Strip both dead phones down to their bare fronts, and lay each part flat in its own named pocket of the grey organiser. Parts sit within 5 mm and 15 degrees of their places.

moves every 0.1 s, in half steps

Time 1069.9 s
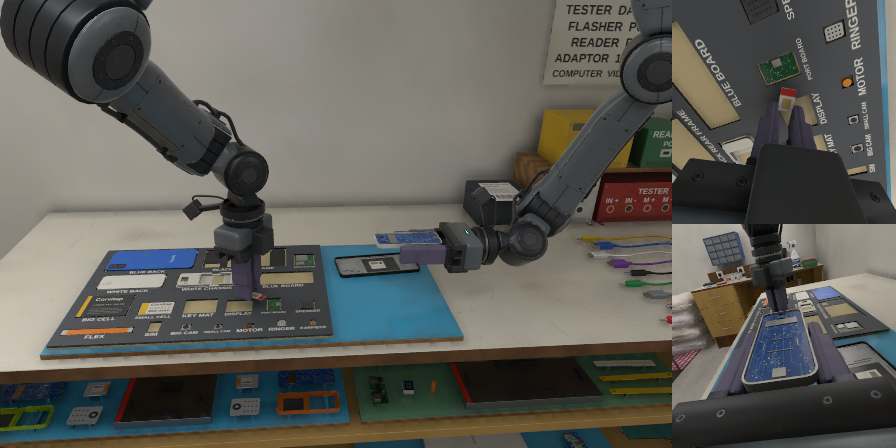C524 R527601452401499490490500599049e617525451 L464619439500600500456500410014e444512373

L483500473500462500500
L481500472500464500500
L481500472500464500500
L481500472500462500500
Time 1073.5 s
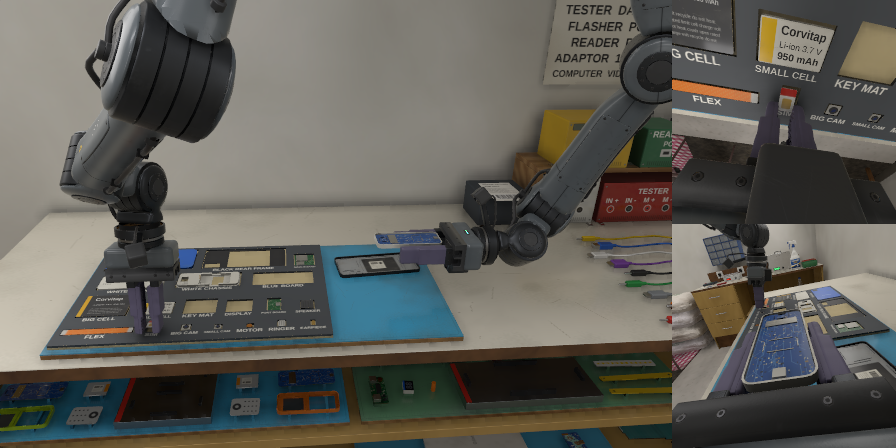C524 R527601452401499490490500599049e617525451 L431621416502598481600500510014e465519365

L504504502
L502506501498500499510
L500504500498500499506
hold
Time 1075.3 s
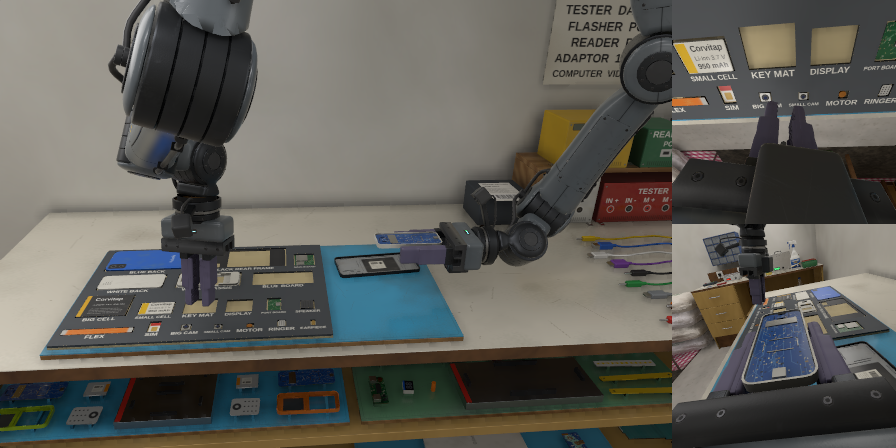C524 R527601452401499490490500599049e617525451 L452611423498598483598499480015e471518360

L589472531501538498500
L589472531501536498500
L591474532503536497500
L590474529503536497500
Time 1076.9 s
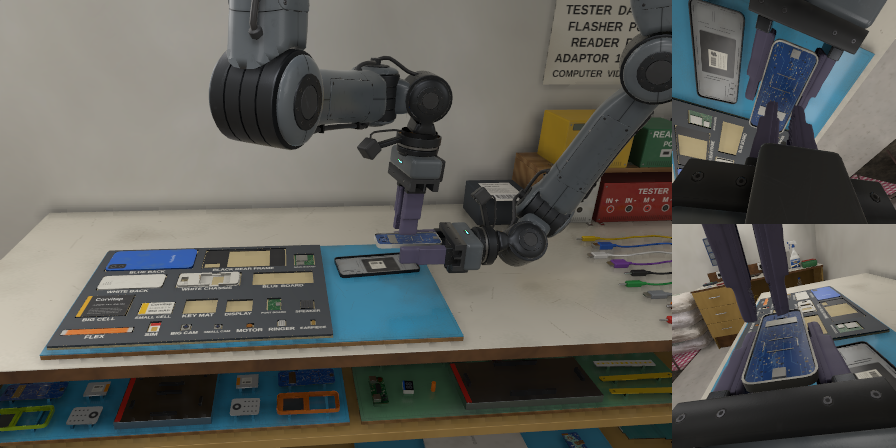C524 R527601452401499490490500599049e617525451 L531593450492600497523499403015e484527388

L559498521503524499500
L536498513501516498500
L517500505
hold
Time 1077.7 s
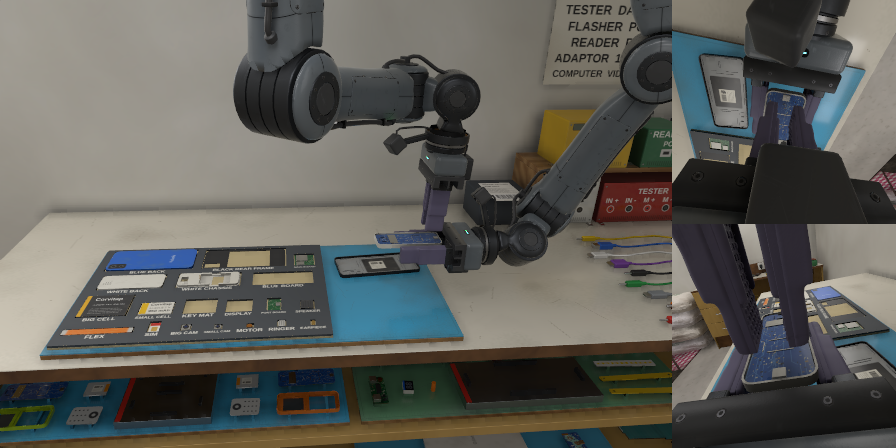C524 R527601452401499490490500599049e617525451 L541593453492600499510500401015e487528396

L499520497
L496520498
L498516499502500501500
L501510498
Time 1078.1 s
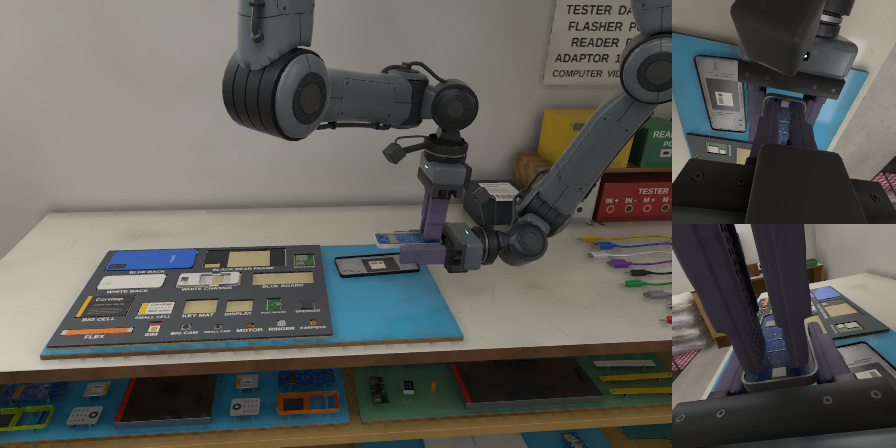C524 R527601452401499490490500599049e617525451 L540596453492600499510500401015e483527399

L500506500
hold
hold
L500500500500500500497
hold
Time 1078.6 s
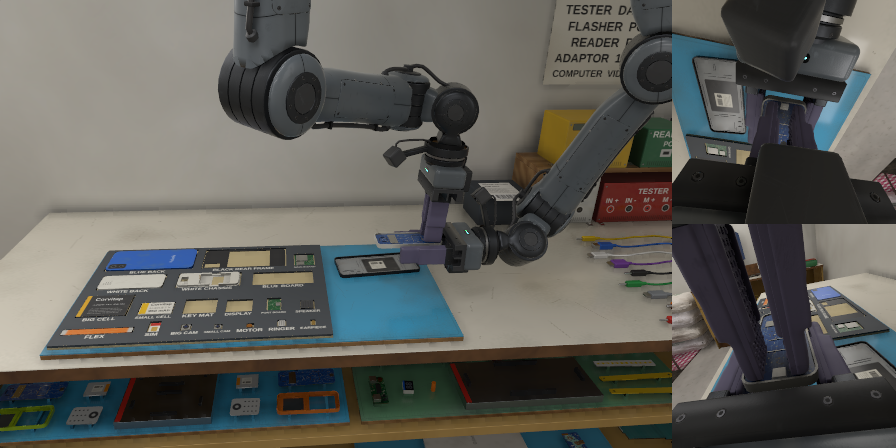C524 R527601452401499490490500599049e617525451 L540598453492600499510500401015e483527400

hold
hold
L500500500500500500497
hold
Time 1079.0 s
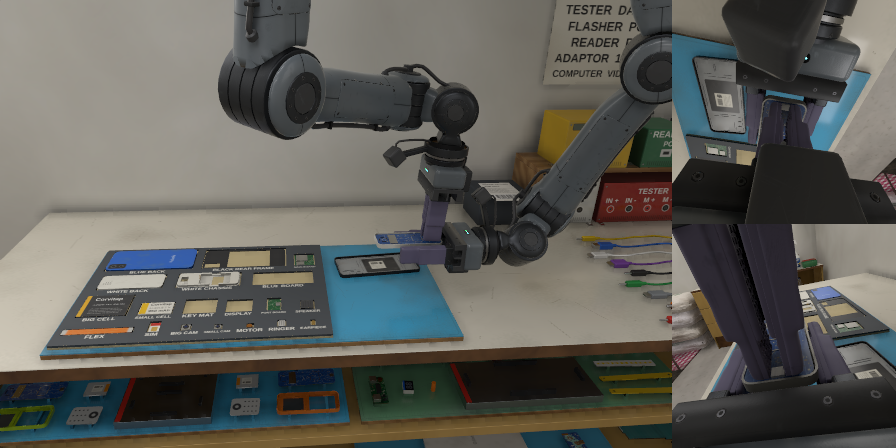C524 R527601452401499490490500599049e617525451 L540598453492600499510500401008e483527400

L500500500500500500497
hold
hold
L500494500
L500486500499500497500
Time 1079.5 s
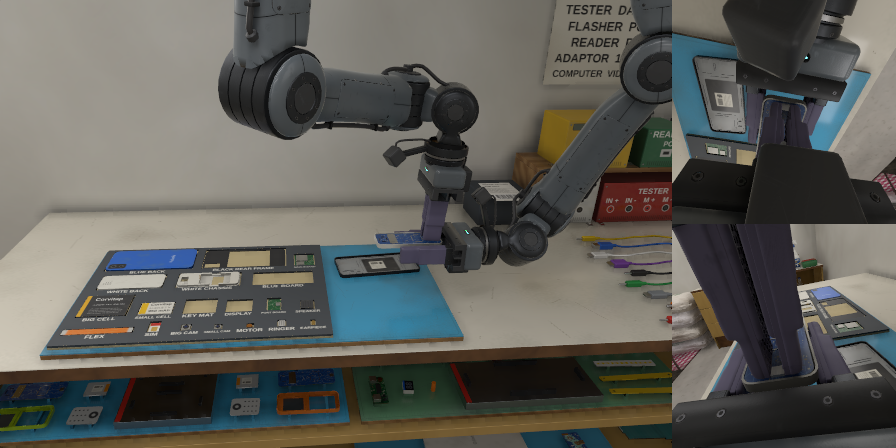C524 R527601452401499490490500599049e617525451 L540597453492600499510500401007e483527400

L500478500
L493476501
L472484503
L447494508
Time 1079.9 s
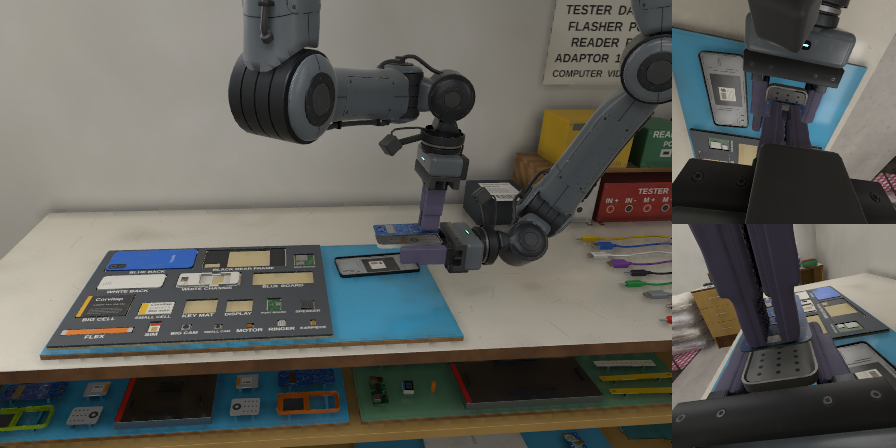C524 R527601452401500490490500599049e617525451 L538593453493600499510500401007e486528394

L417502512
L398506515
L392514515e459496489
L398524515
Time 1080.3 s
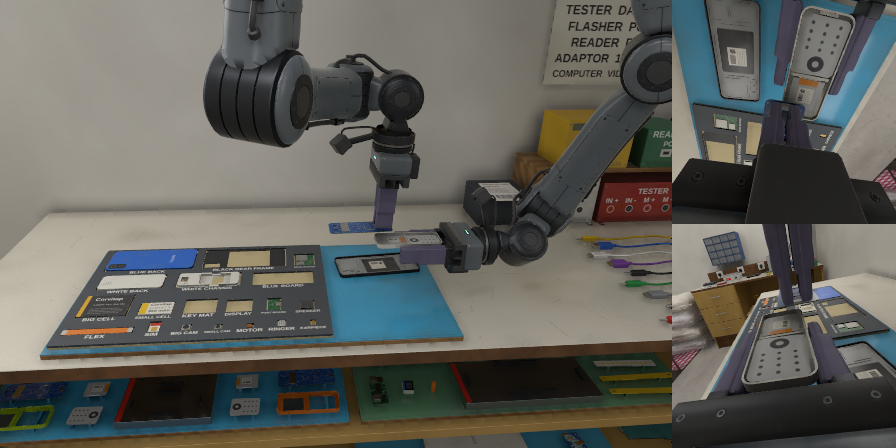C524 R527601451401499490490500599049e617525451 L517594456493600499510500401007e479527389

L409544515500502500500
L416564514
L417574512
L422578510
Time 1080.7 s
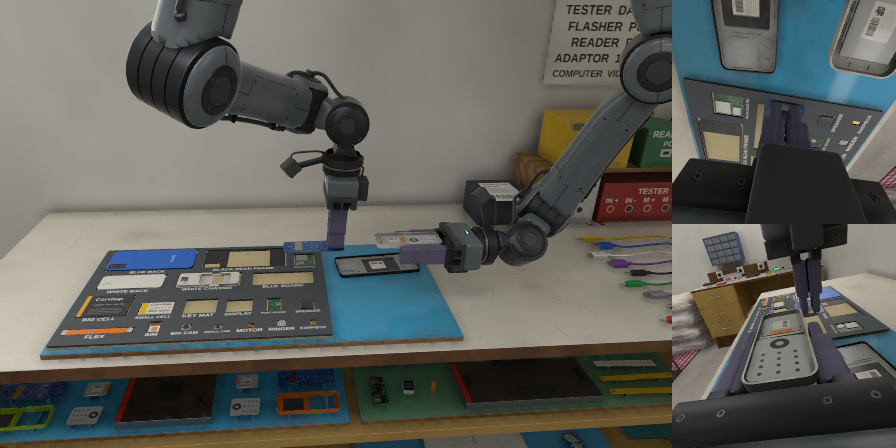C524 R527601452401499490490500599049e617525451 L498607459493600499509499400007e458522396

L435570509502500501500
L450558509
L472540505
L489524500
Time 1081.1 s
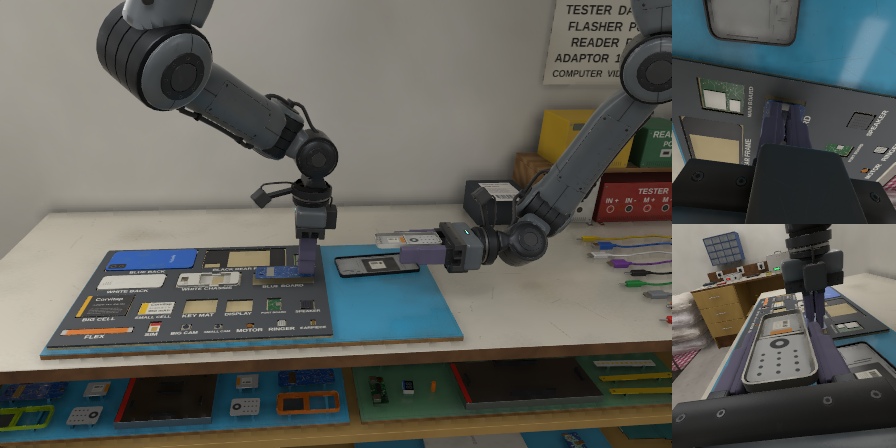C524 R527601452401499490490500599049e617525451 L487620461492600499510500400007e451519400

hold
L500502500
hold
hold
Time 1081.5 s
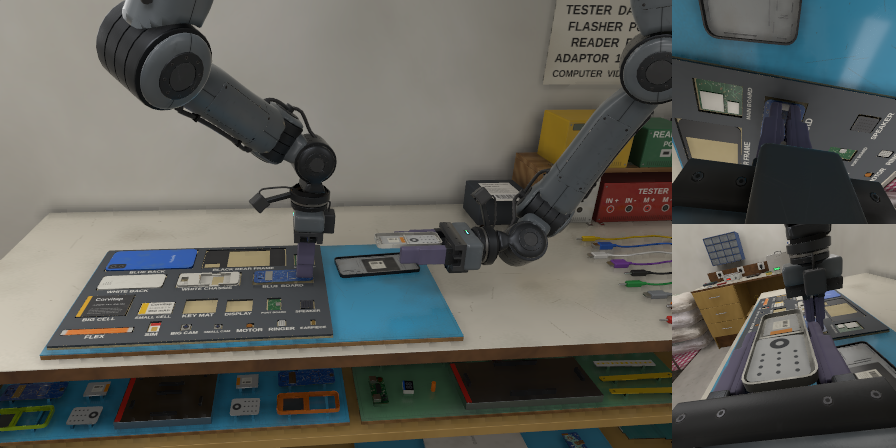C524 R527601452401499490490500599049e617525451 L486621461492600499509500400007e451519401

L500502500501500498500
L498502499
L496504498
L500506500
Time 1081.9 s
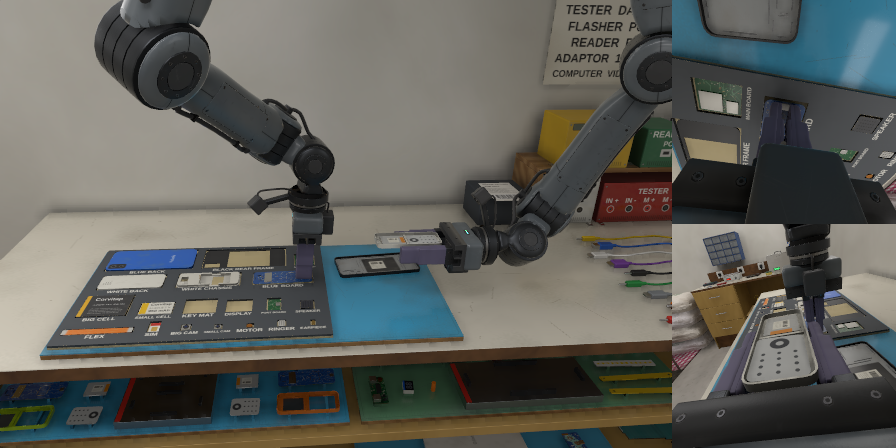C524 R527601452401499490490500599049e617525451 L486622461493600500510500400007e450518401

hold
L500504500501500498506
hold
hold
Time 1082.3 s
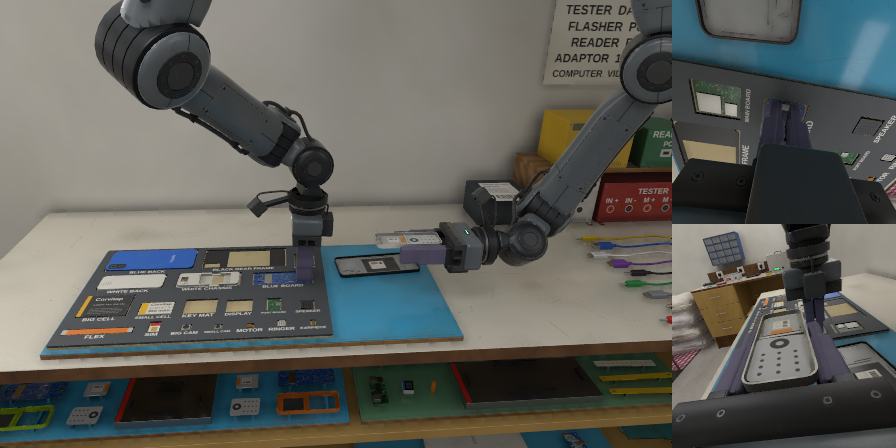C524 R527601452401499490490500599049e617525451 L486622461494600500509500400007e450518401

hold
hold
hold
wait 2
R497502501504498500500
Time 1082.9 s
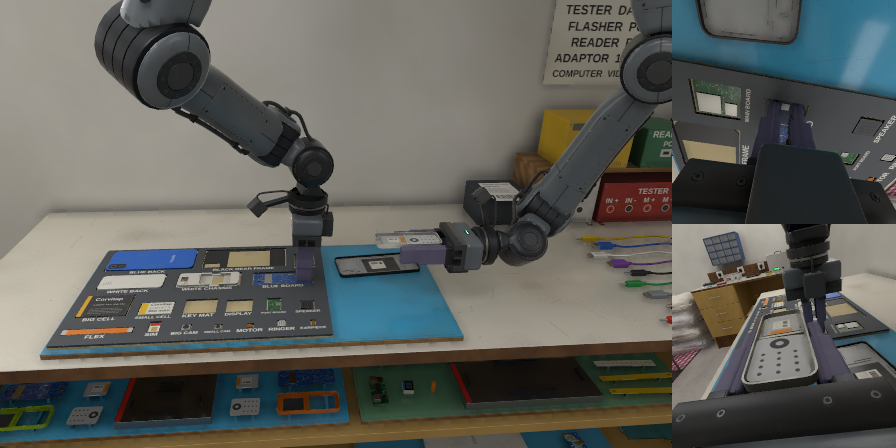C524 R527601452401499490490500599049e617525451 L486622461494600500510500400013e450518401

R495504502512498498500
R494506504521496496500
R492508503530494495500
R490510504535492493500
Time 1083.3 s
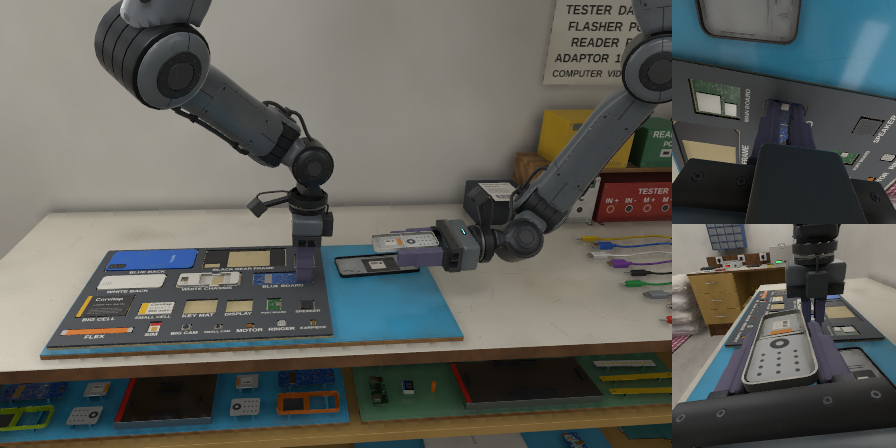C524 R526602452401503488487489599049e618525451 L486622461494600500510500400013e450518401

R487512505535492493500 L500500500
R487512505535492493500
R487512505535492493500
R489512506538492492500
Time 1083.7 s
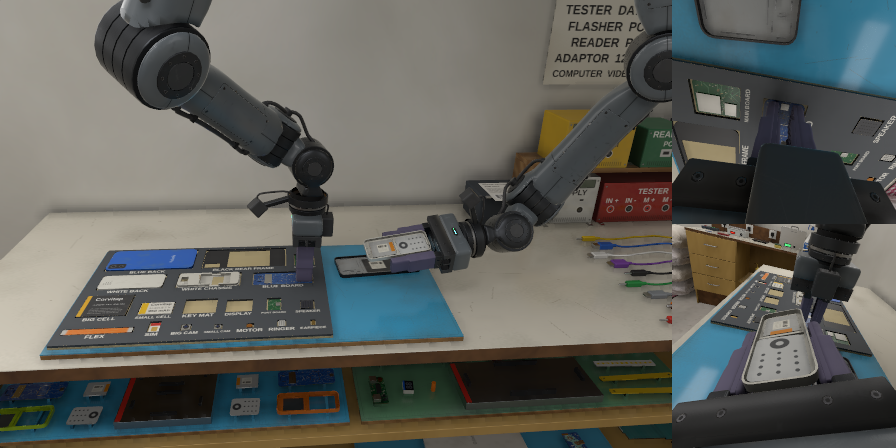C524 R522605453402513483479460589049e620525452 L486622461494600500510500400013e450518401

R489512506537492494500
R489512506535492493500
R488512508535492493500
R488512508535492493500
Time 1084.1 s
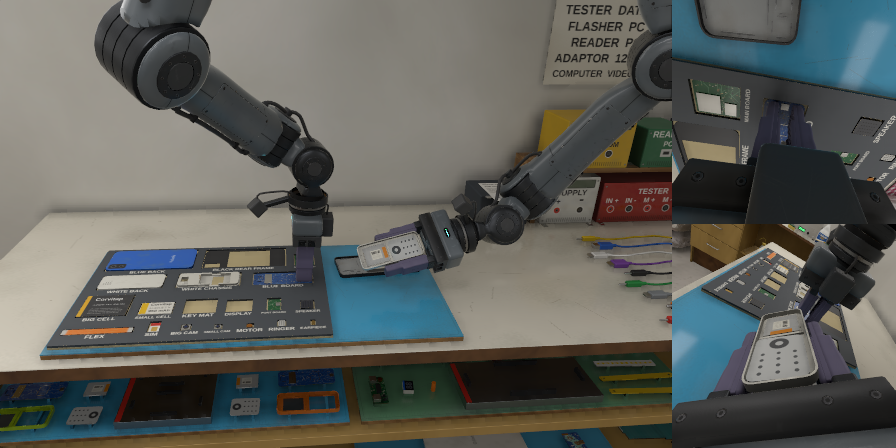C524 R520608455404523482471438573049e621524452 L486622460494600500510500400013e450518401

R488512508535492493500
R488510508537492494500
R488510508537492494500
R489512506535494493500
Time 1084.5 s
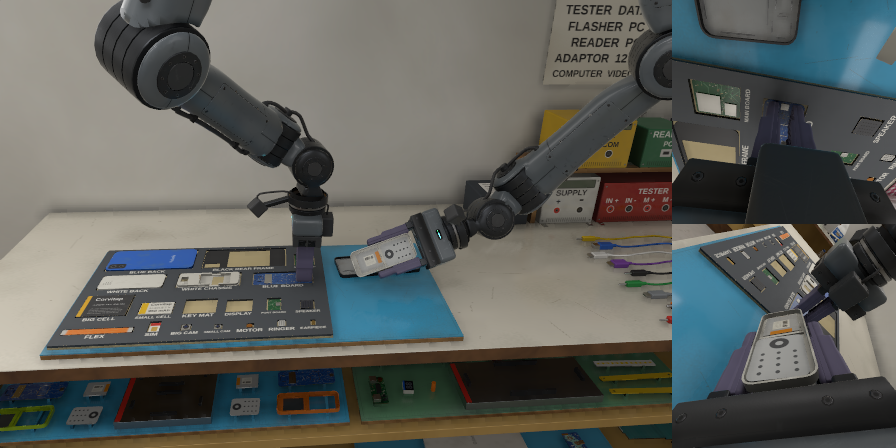C524 R518610456406531483465424555049e622524453 L486622460494600500510500400013e450518401

R488512508535494493500
R490512509535492493500
R490510509537492494500
R491510507535492495500
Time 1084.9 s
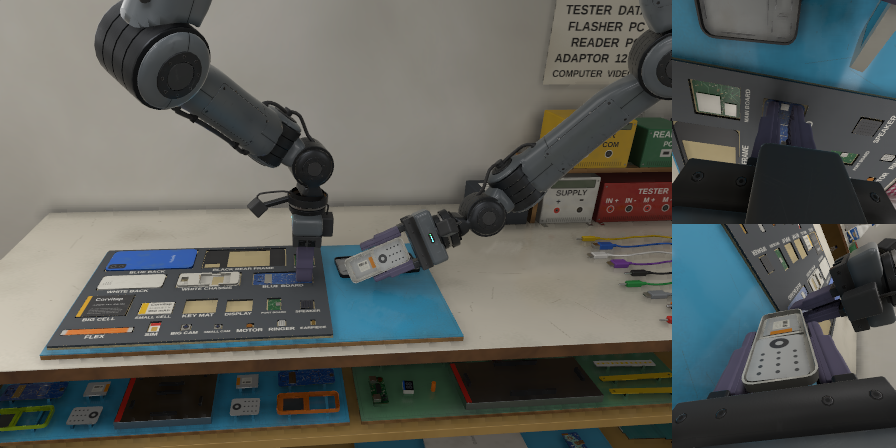C524 R515613459409540488458413526049e622524452 L486622461494600500510500400013e450518401

R492508503532490496500
R494506504530490500500
R498506504528488501500
R500502500525488502500
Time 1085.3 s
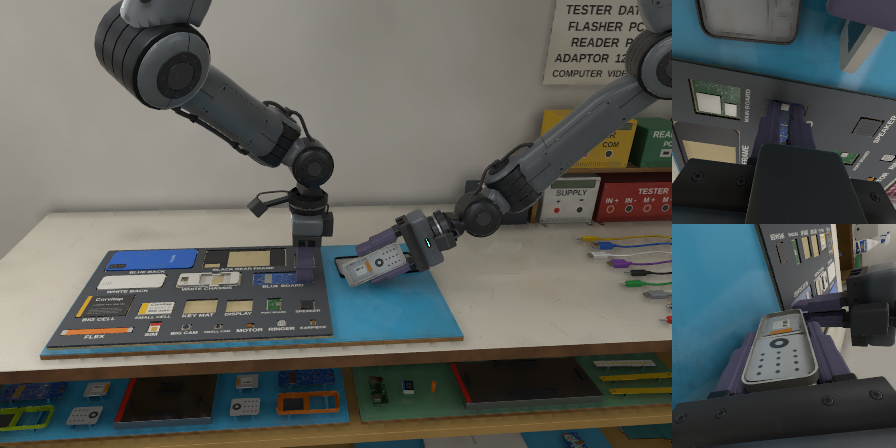C524 R514615459410543491456410502049e622524453 L486622460494600500510500400013e450518401

R500500500525488502500e504498517
R499498497525486502500
R500498500525488502500
R500498500524488504500
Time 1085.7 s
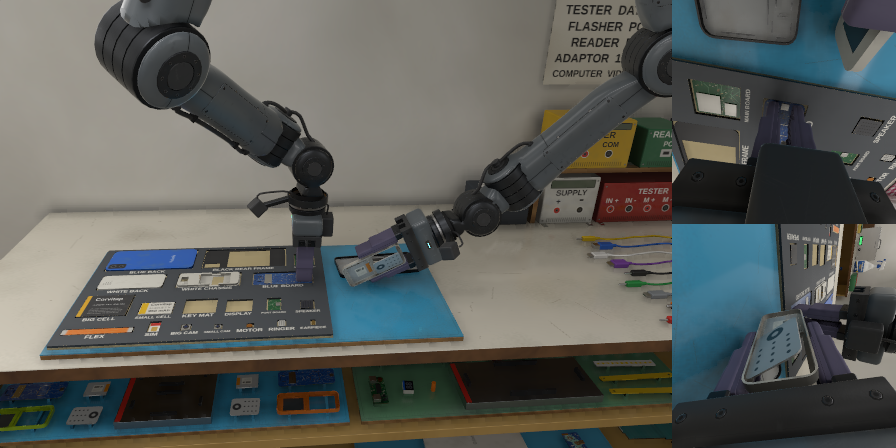C524 R513614459411544491458411481049e623523456 L486622461494600500510501400013e450518401

R499498497523488503500
R498498499517492501500
R499498502511496500500
R500500500506498502500
